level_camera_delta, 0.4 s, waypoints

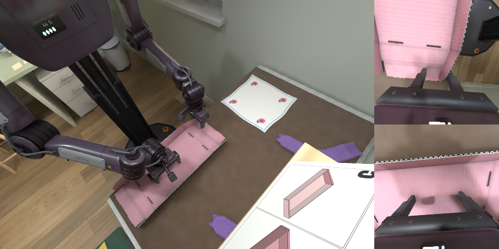R -181 710 223, 0 100 0, -73 0 -69, 109. L -46 697 444, 0 100 0, -70 0 72, 51. Base. Camera 736, -12 84 53, 99 14 0

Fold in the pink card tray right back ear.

R498508501500500500501 L509500450500500500499 B500500500
